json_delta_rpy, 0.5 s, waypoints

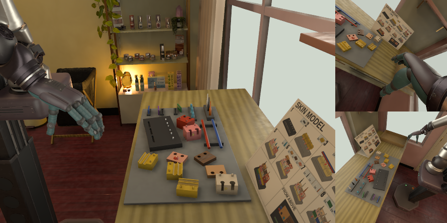R 327 -321 315, 0 0 -100, 100 0 0, 96, tips 15 -12 123, 21 106 124, 4 106 125, -13 107 122, -28 104 102. Base. Camera 569 -855 615, -4 90 -43, 100 2 -4

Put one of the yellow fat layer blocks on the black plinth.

{"arm": {"position": {"x": -0.2, "y": 0.5, "z": 0.2}, "rotation": {"roll": -0.1, "pitch": -0.1, "yaw": 0.0}}, "base": {"forward": 28.5, "left": -38.4, "turn_left": 1.8}}
